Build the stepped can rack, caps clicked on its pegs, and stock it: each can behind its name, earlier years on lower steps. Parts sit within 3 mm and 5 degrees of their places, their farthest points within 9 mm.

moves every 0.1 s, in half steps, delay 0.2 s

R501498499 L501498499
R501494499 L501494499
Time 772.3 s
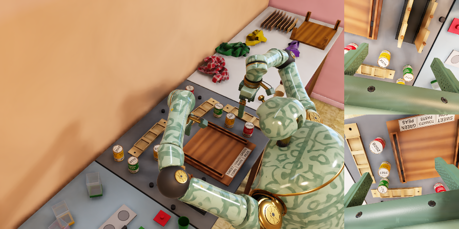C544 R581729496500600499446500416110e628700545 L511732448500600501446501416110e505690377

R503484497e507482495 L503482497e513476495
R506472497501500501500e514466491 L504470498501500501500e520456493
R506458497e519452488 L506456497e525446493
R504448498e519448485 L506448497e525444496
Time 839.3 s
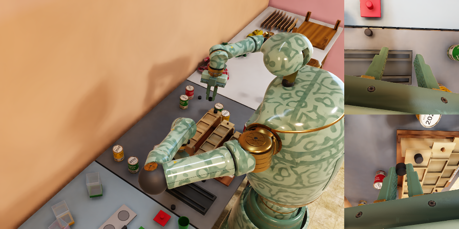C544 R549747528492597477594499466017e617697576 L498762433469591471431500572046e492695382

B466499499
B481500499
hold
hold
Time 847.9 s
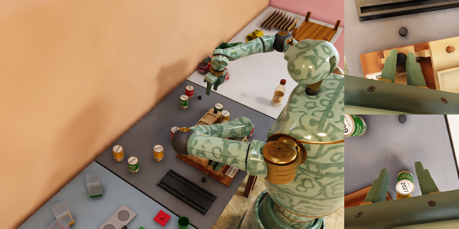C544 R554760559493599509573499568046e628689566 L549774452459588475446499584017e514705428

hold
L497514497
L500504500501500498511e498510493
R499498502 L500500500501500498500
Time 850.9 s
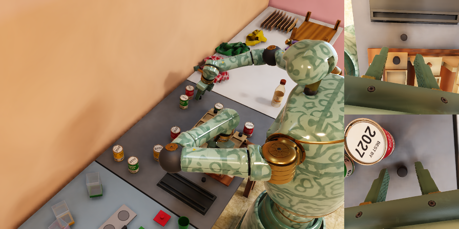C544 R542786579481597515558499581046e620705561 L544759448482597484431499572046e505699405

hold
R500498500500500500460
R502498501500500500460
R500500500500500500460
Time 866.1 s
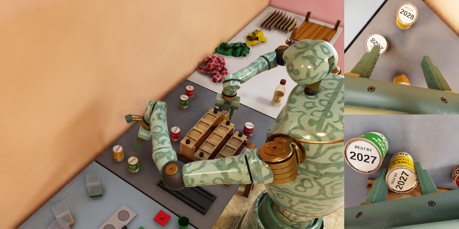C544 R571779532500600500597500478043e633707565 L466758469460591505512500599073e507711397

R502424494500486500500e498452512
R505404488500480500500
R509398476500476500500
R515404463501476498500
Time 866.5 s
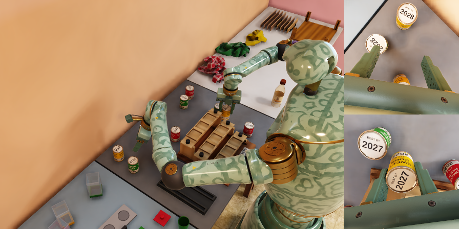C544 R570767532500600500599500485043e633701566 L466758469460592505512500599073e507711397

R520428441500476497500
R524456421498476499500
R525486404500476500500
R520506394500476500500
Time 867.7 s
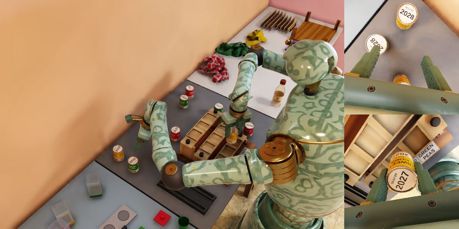C544 R568755477501600500592499538043e597696547 L466757469460591505512500599073e507711397

R464532452499484502500
R479540475499488502500
R492526491499492502500
R497508497
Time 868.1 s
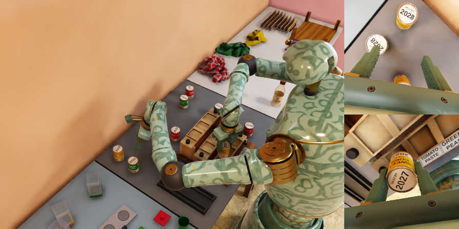C544 R559761464501600500586499551043e585699532 L466758469460592505512500599073e507711397

hold
hold
R501504498
R503510500
R503516500
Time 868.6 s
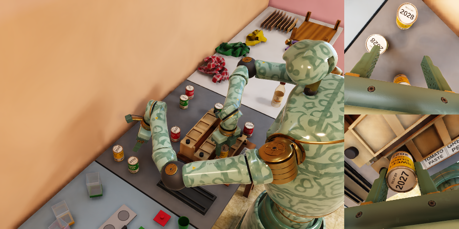C544 R558763463500600499585500553043e585701531 L466757469460591505512500599073e507711397

R501518498
R501516498
R500514500
R500508500
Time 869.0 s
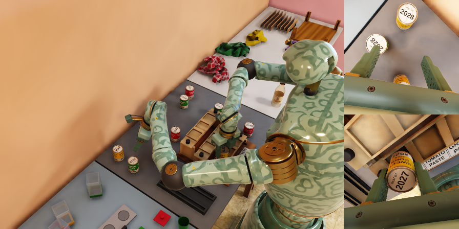C544 R558767463500600499585500553043e585703530 L466758469460591505512500599073e507711397

hold
hold
R503504500500500500511
hold
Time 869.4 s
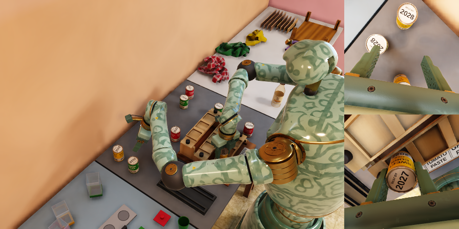C544 R558769463500600500585500553043e585704530 L466757469460591505512500599073e507711397

hold
R500498500
R500484500 L487502503500502503500
R500460500 L462510505501504506500
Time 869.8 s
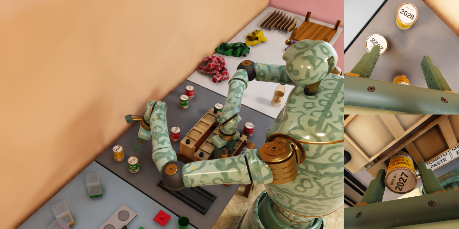C544 R558769463500600500585500553054e585705530 L466758469460592505512500599073e507711397

R502438504500498500500 L435518509502508510500
R503422515500494500500 L416522511504510514500
R505426538501490498500 L413522511503510515500
R506446562501488498500 L427518510503510515500
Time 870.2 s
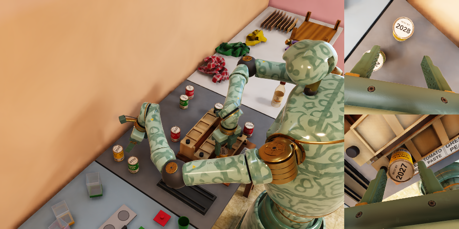C544 R558760464500600500584500554054e585700531 L456761471456589507516500599073e507712399

R508472585500488500500 L452510504
R508490600500488500500 L479504501501504506500
R510500607500486500518
R508504609500486500500
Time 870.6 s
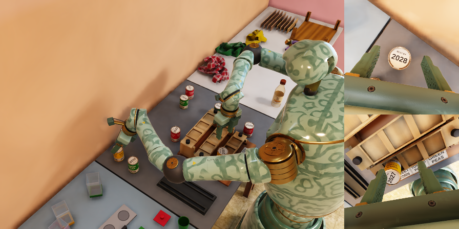C544 R559750479500600500579500561054e591690541 L443764472450586511521500598073e508713405

R510504607501488498500
R508504609501488498500
R508502609503488500500
R508502609502486501500
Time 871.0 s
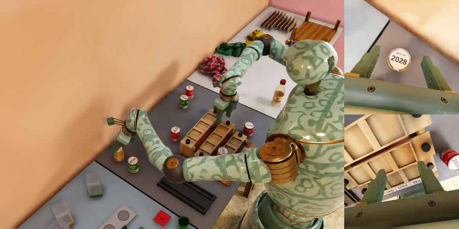C544 R561751502501600499573500568066e606688556 L443764472449585511522501598073e508713405

R508502609500486500500
R508504606500488500500
R506506602502488501500
R507510594503488500500
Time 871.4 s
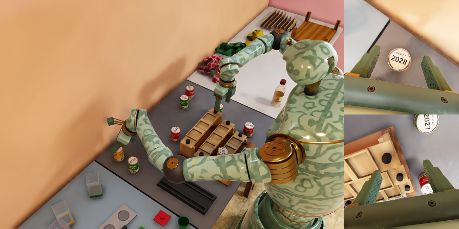C544 R563752526501600499566500575072e622685564 L443764472449585511522501598073e508713405

R505520572501490498500
R504534542500492500500
R502534520
hold
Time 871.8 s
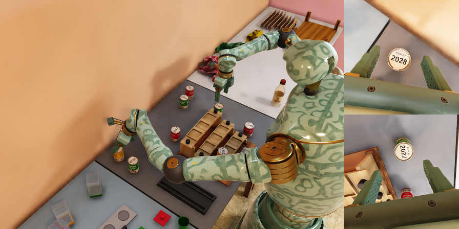C544 R564755544501600499559500580072e631685567 L443764472449585511522501598073e508713405

hold
hold
hold
L500518500
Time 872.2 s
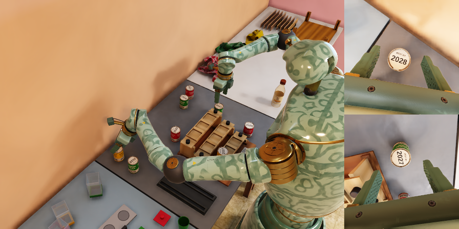C544 R564759546501600500558500581072e632687567 L443764472449585511522501598073e508713405

L500536500
L501546498502498501500
L501546498
L501540498
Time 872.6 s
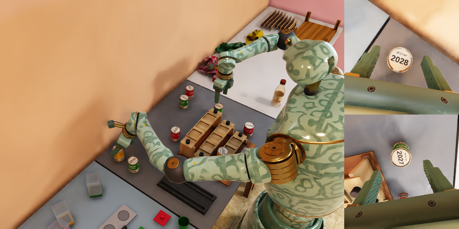C544 R564759546501600500558500581072e632687567 L442770472449585511522501598073e509714406

L500528500
L500512500
hold
hold
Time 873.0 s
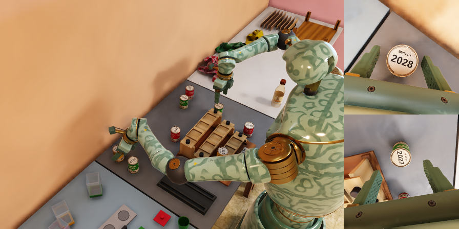C544 R564759546501600500558500581072e632687567 L442777472448585511521500598073e511718407

L501500498500500500462
hold
hold
hold
hold
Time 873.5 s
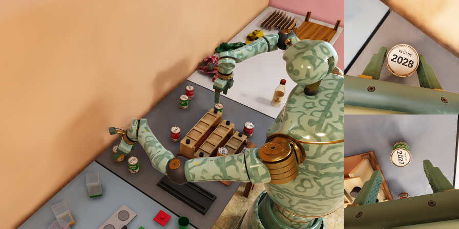C544 R564759546501600500558500581072e632687567 L442778472448585511521500598043e511718407

hold
L503486500
L506466499
L521450499
L548446498
L574448499
